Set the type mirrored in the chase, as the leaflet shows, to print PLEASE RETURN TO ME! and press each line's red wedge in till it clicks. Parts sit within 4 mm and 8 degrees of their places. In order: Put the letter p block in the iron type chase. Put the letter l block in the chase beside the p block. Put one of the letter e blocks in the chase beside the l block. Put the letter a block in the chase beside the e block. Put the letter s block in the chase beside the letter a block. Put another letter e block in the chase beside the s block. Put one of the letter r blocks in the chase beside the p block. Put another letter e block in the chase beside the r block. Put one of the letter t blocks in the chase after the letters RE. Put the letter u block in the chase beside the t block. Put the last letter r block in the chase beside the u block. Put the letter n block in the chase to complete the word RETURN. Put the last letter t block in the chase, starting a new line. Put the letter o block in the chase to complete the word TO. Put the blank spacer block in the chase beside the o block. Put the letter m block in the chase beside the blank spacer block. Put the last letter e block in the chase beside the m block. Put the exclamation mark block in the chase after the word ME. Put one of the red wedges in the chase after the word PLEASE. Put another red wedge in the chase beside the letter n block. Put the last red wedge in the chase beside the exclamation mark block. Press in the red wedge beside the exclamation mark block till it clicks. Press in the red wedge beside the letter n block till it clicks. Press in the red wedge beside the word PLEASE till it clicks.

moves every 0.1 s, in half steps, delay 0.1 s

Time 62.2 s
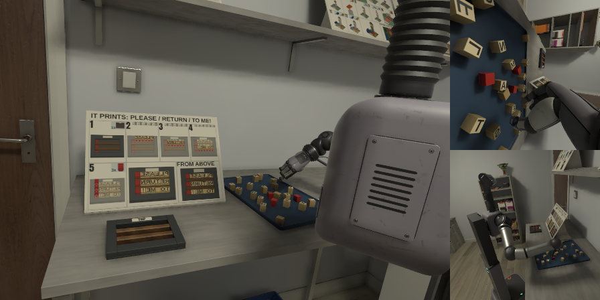C514 R563578480456580541433501426017t513518604i513560605m505537563r492534556e628549415

R503516452
R501508478499494502500
hold
R497500496
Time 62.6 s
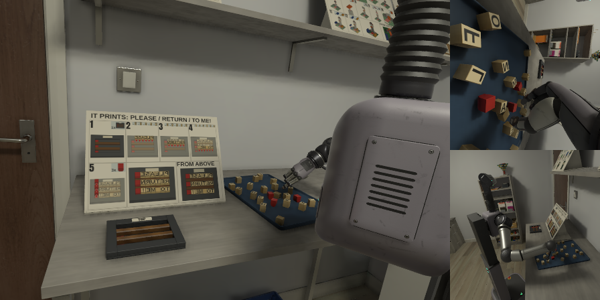C514 R564580474453579539437500422017t513518604i513560605m505537563r492534556e629550411

R496498498
hold
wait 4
R495510504
R493520508
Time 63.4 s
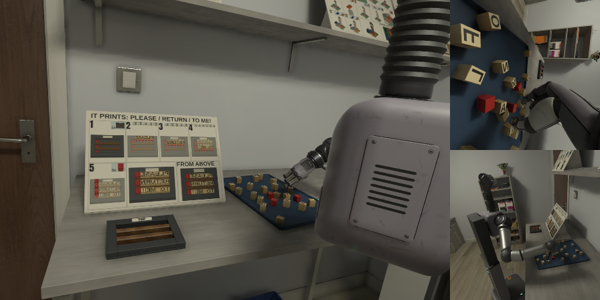C514 R564580474453579538437500422017t513518604i513560605m505537563r492534556e629550411

R487528511
R483528514
R481530515
R482528513
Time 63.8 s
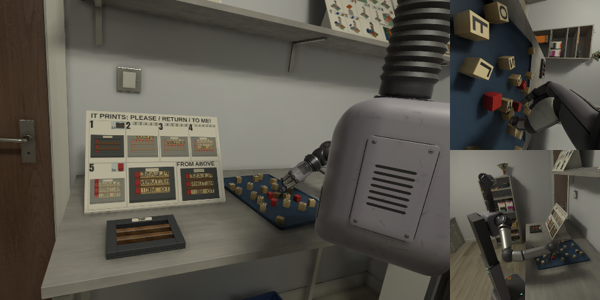C514 R562585476453579538437500422017t513518604i513560605m505537563r492534556e628551414

R484524509
R487518507
R491512504
hold
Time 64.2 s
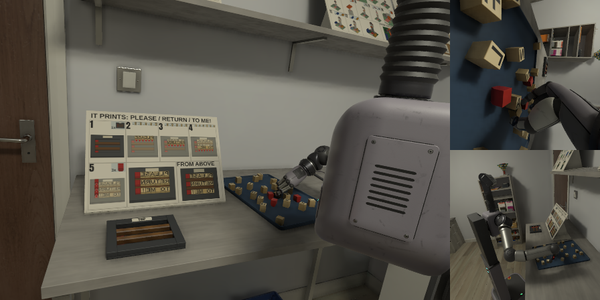C514 R559590478453579538437500422017t513518604i513560605m505537563r492534556e626551416

R496502500
hold
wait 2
Rt500506500i500495500
R498498499
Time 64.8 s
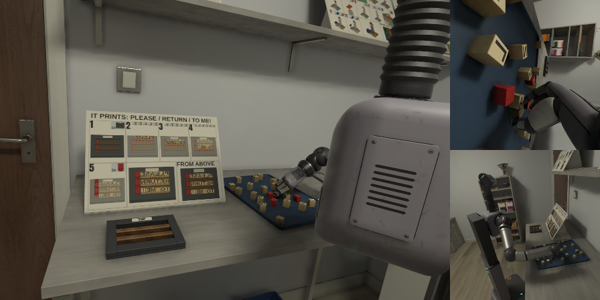C514 R559590478453579538437500422017t513518604i513560605m505537563r492534556e626551416

Ri500495500
Rt500504500i500494500
Rt500504500i500494500
R498498499500498500500t500500499i500498500
